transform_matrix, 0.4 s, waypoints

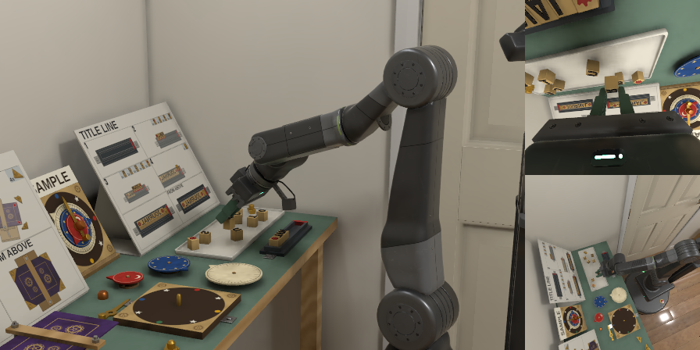R 498 -212 71, 65 -15 -74, 23 97 0, 21. Base. Camera -9 1354 584, 25 -94 -25, -97 -26 0
matrix: -0.722 0.226 0.654 0.498 0.170 0.974 -0.148 -0.212 -0.670 0.004 -0.742 0.071; gripper: 0.021
base: 0.000 0.000 0.000

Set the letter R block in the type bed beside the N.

matrix: -0.561 0.655 0.506 0.454 0.486 0.755 -0.440 -0.234 -0.670 -0.001 -0.742 0.076; gripper: 0.000
